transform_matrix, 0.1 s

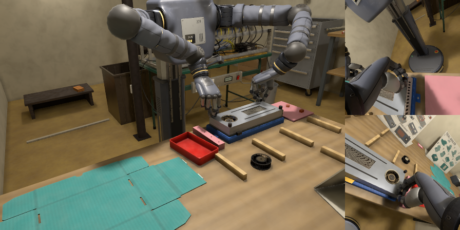R 410 -134 73, -1 -1 -100, 99 -14 -1, 3, tips 15 35 124, 25 55 126, 6 52 124, -10 41 58, -21 40 53. L 418 122 74, 0 1 -100, 86 51 1, 4, tips 15 -35 124, 24 -55 125, 6 -53 125, -10 -40 58, -21 -40 53. Base. Camera 1061 -686 468, -78 46 -43, 53 85 -4
right matrix: 0.141 0.990 -0.007 0.410 0.990 -0.141 -0.005 -0.134 -0.006 -0.006 -1.000 0.073; gripper: 0.003; thumb: 0.015 0.035 0.124; index: 0.025 0.055 0.126; middle: 0.006 0.052 0.124; ring: -0.010 0.041 0.058; little: -0.021 0.040 0.053
left matrix: -0.505 0.863 0.005 0.418 0.863 0.505 0.008 0.122 0.005 0.009 -1.000 0.074; gripper: 0.004; thumb: 0.015 -0.035 0.124; index: 0.024 -0.055 0.125; middle: 0.006 -0.053 0.125; ring: -0.010 -0.040 0.058; little: -0.021 -0.040 0.053
base: 0.000 0.000 0.000

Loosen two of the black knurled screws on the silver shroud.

right matrix: -0.308 0.952 -0.006 0.409 0.952 0.308 0.001 -0.133 0.003 -0.005 -1.000 0.073; gripper: 0.000; thumb: 0.016 0.047 0.120; index: 0.023 0.047 0.123; middle: 0.006 0.048 0.122; ring: -0.010 0.042 0.056; little: -0.021 0.041 0.052
left matrix: -0.828 0.561 0.003 0.417 0.561 0.828 0.001 0.123 -0.002 0.003 -1.000 0.073; gripper: 0.000; thumb: 0.017 -0.044 0.121; index: 0.022 -0.050 0.123; middle: 0.006 -0.049 0.123; ring: -0.010 -0.041 0.056; little: -0.021 -0.040 0.052
